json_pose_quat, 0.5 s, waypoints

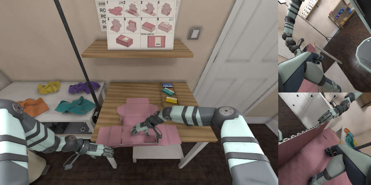R 465 -8 793, 1 2 -100, 1 100 2, 81, tips 13 -9 103, 18 90 104, 3 90 105, -11 90 103. L 337 200 789, 1 -21 -98, -2 98 -21, 81, tips 13 10 103, 18 -89 104, 3 -90 105, -11 -90 102. Base. Head 0 42. Camera 136 0 1455, 74 0 -67, 0 -100 0
{"right": {"position": [0.465, -0.008, 0.793], "rotation": [0.004, 0.004, 1.000, 0.012], "gripper": 0.081, "thumb": [0.013, -0.009, 0.103], "index": [0.018, 0.090, 0.104], "middle": [0.003, 0.090, 0.105], "ring": [-0.011, 0.090, 0.103]}, "left": {"position": [0.337, 0.200, 0.789], "rotation": [0.003, -0.010, 0.994, -0.107], "gripper": 0.081, "thumb": [0.013, 0.010, 0.103], "index": [0.018, -0.089, 0.104], "middle": [0.003, -0.090, 0.105], "ring": [-0.011, -0.090, 0.102]}, "base": [0.000, 0.000, 0.000], "head": [0.002, 0.732]}

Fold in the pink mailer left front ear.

{"right": {"position": [0.464, -0.009, 0.782], "rotation": [0.000, 0.006, 1.000, 0.005], "gripper": 0.071, "thumb": [0.014, -0.006, 0.103], "index": [0.018, 0.090, 0.105], "middle": [0.002, 0.089, 0.106], "ring": [-0.011, 0.090, 0.102]}, "left": {"position": [0.357, 0.207, 0.798], "rotation": [0.101, -0.011, 0.994, -0.041], "gripper": 0.080, "thumb": [0.013, 0.010, 0.104], "middle": [0.004, -0.089, 0.106]}}
